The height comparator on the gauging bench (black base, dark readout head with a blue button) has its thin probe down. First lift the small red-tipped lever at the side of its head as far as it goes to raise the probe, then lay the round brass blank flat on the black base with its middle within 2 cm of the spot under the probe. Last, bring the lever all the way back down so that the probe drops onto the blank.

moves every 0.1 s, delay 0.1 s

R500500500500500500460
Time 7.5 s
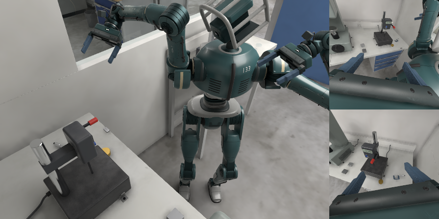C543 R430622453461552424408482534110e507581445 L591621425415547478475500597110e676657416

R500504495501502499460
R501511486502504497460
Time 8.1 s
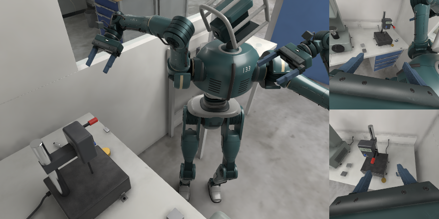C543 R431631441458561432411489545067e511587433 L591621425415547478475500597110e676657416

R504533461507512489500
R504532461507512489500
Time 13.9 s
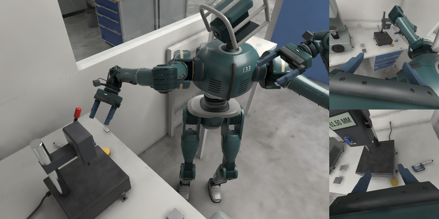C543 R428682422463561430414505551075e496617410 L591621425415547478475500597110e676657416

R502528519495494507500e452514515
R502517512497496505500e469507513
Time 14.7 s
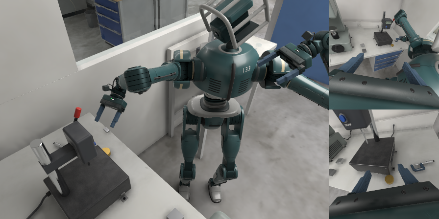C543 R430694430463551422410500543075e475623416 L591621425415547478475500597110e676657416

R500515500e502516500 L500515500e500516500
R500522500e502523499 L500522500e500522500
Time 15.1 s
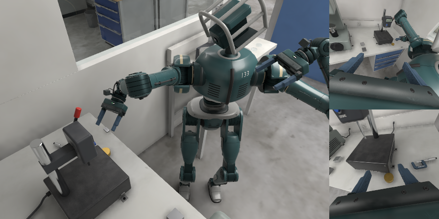C543 R430702430463551423410500543075e475629416 L591629425415547478475500597110e676663417

R500527500e498524500 L500526500e501526501
R500523500e500523500 L500523500e500523500
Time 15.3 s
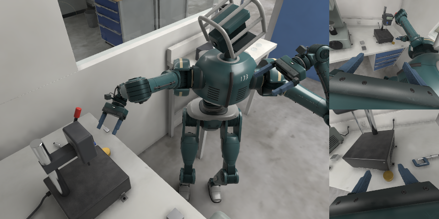C543 R430708430463551423410500543075e474634417 L591635425415547478475500597110e676669417

R500521500e501522499 L500521500e499521499
R500521500e501522500 L500521500e500522500
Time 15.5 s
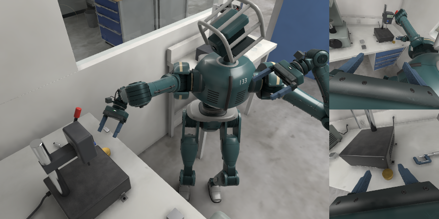C543 R430713430463551422410500543075e474639417 L591640425415547478475500597110e677674417

R500521500e501521500 L500521500e500521500
R500518500e502520499 L500519500e499519499
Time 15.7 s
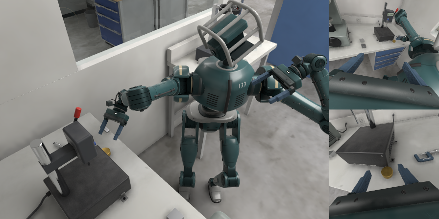C543 R430717430463551423410500543075e474644416 L591645425415547478475500597110e676679417

R500511500e504515499 L500512500e498512498
R500505500
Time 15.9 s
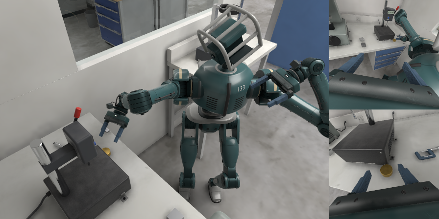C543 R430721430463551423410500543075e474648416 L591648425415547478475500597110e676683417

hold
hold
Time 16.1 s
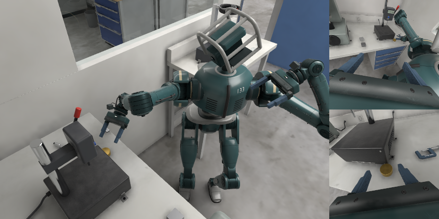C543 R430721430463551423410500543075e475650416 L591649425415547478475500597110e676684416

hold
hold
R497510494
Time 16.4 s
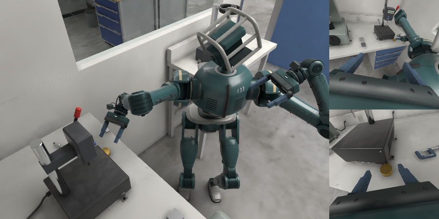C543 R430721430463551423410500543075e475650416 L591649425415547478475500597110e676684416

R493520487
R490526482501501500500
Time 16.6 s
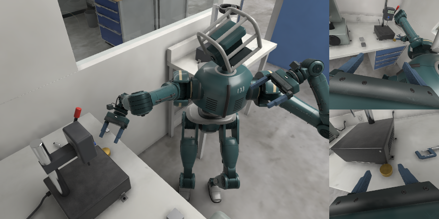C543 R429723429463551422410500543075e475651416 L591649425415547478475500597110e676684416

R490527482
R493523484
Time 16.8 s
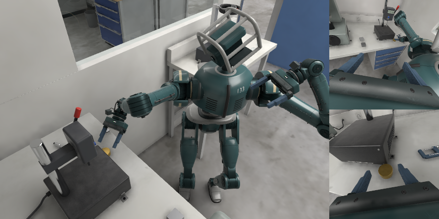C543 R427728426463552423410500543075e474653416 L591649425415547478475500597110e676684416

R495516489
R497508495
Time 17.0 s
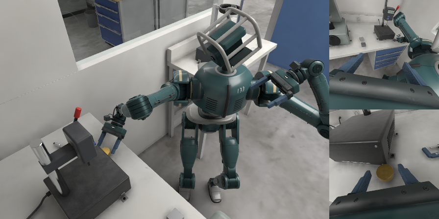C543 R425733422463552423410500544075e474655415 L591649425415547478475500597110e676684416

hold
hold
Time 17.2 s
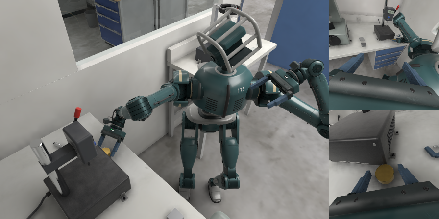C543 R425735420462552423410500544075e473656415 L591649425415547478475500597110e676684416

R500500500500500500460
R500500500500500500460
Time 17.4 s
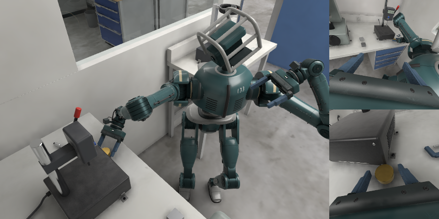C543 R424735421462552423410500544075e473656415 L591649425415547478475500597110e676684416

R500500500500500500460
R500500500500500500460
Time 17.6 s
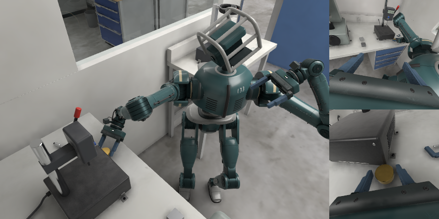C543 R424735421462552423410500544060e473656415 L591649425415547478475500597110e676684416

R500500500500500500460
R500500500500500500460
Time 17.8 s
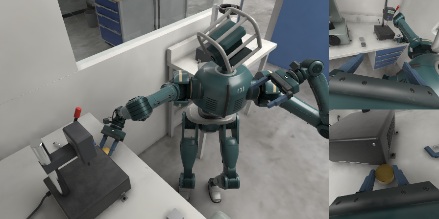C543 R424735421462552423410500544049e473656415 L591649425415547478475500597110e676684416

R500499500500500500490
R502493502500500500490
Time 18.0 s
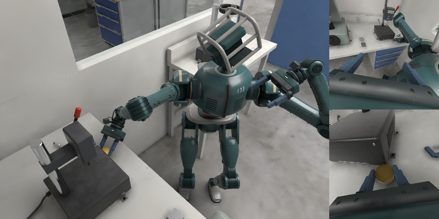C543 R424735421462552423410500544049e473656415 L591649425415547478475500597110e676684416

R503483503500500500490e506488501
R505470505e512480501
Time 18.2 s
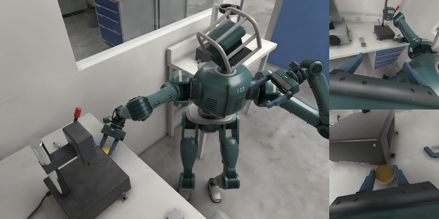C543 R425734421462552424410500544049e474656415 L591649425415547478475500597110e676684416

R507460506
R506453505499501500500
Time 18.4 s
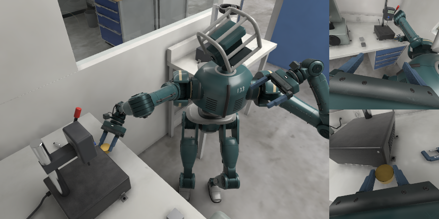C543 R426727422463552424410500544049e476651415 L591649425415547478475500597110e676684416

R503451501499502500500
R503454491499503501500
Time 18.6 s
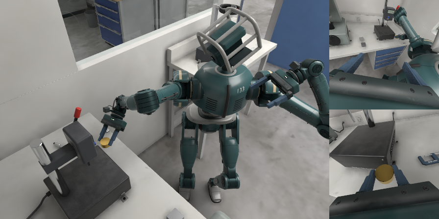C543 R427717423462552424411500545049e482646414 L591649425415547478475500597110e676684416

R504462479500504501500
R506478464500504500500e551488493
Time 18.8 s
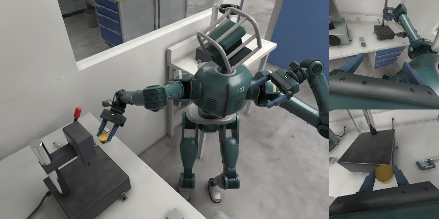C543 R428708421460552425412500547049e490641414 L591649425415547478475500597110e676684416

R508495455499504500500e548498492
R509503452499504500500e545505492
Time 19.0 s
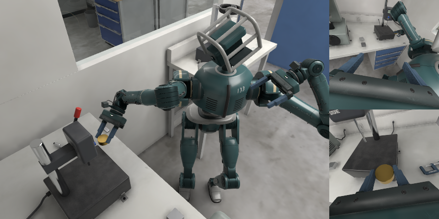C543 R429704412458552426413500550049e501638412 L591649425415547478475500597110e676684416

R509504454500504500500e542508494
R508504462500503500500e533508496
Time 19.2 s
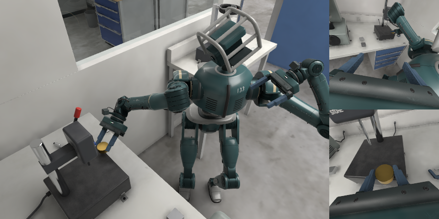C543 R431705402455552427415500552049e510639410 L591649425415547478475500597110e676684417

R506503472500503500500e522507499
R503501486e511503500
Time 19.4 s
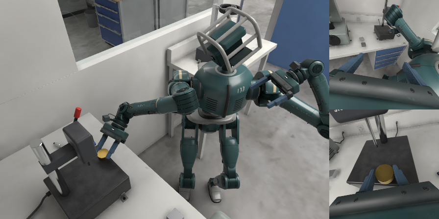C543 R432706395454552428416500554049e518641409 L591649424415547478475500597110e676684417

R501500495e503501500
Re499500500
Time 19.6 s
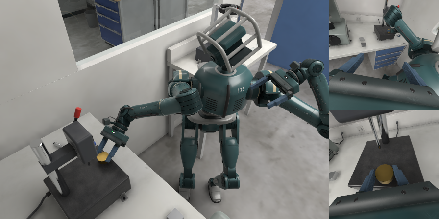C543 R433706392453552429417500555049e521642409 L591649424415547478475500597110e676684417

hold
R499499499
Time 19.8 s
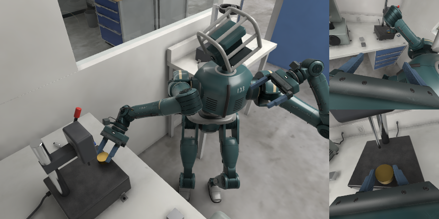C543 R433707392453552429417500555049e521642409 L591649425415547478475500597110e676684417

R495499492
R489500483
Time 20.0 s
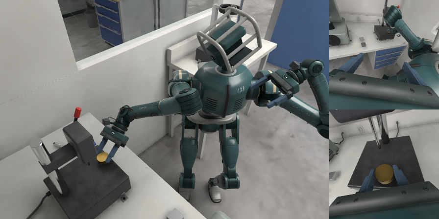C543 R432706391453552429417500555049e521642409 L591649425415547478475500597110e676684417

R484502475e492507496
R482503473499500501500e488506496
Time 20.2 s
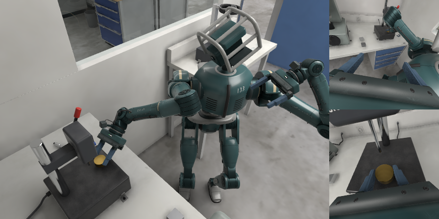C543 R429707387453552429417500555049e520643409 L591649425415547478475500597110e676684417

R484504475
R487505480
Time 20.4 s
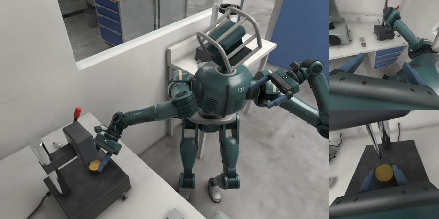C543 R425708381453552428416500555049e518645408 L591649425415547478475500597110e676684417

R492506487500500500500
R496506494
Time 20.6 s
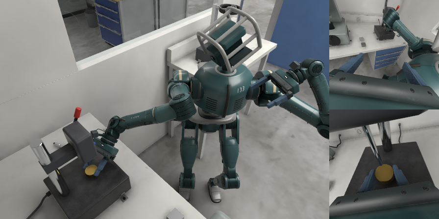C543 R423709377453552429416500555049e516647407 L591649425415547478475500597110e676684417

R499504499
hold
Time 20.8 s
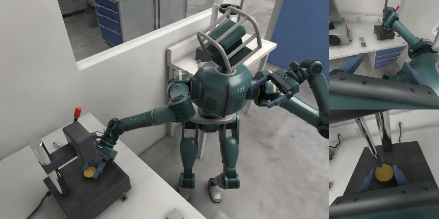C543 R422710376453551429417500555049e515648406 L591649425415547478475500597110e676684417

hold
R500502500500500500523
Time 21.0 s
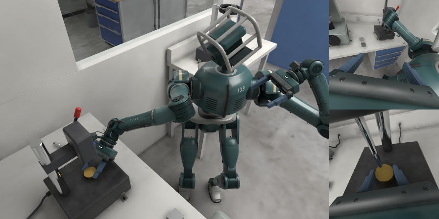C543 R422710376453551429417500555049e515648406 L591649425415547478475500597110e676684417

hold
hold
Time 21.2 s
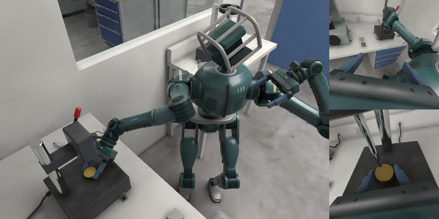C543 R422711376453552429417500555058e515648406 L591649425415547478475500597110e676684417

hold
R501499502
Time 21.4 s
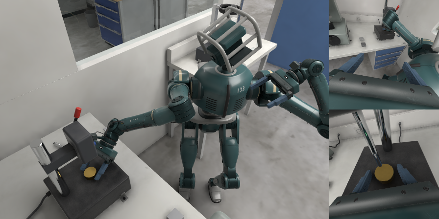C543 R422711376453552429417500555072e515649406 L591649425415547478475500597110e676684417

R506494509
R512488518e509486507
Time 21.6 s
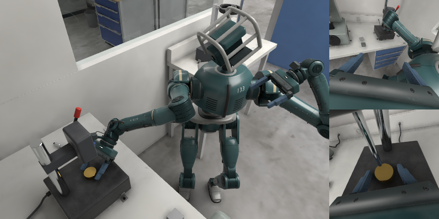C543 R422711377453552429417500555072e515649406 L591649425415547478475500597110e676684417

R518480529
R521474536500499499476
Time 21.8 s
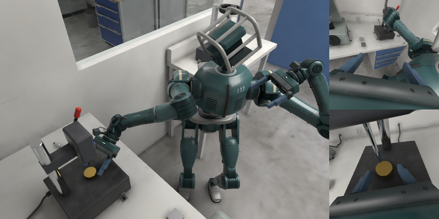C543 R425708381453551429417500555072e517646407 L591649425415547478475500597110e676684417

R515467538500498496500e504467520
R506463537500497493500
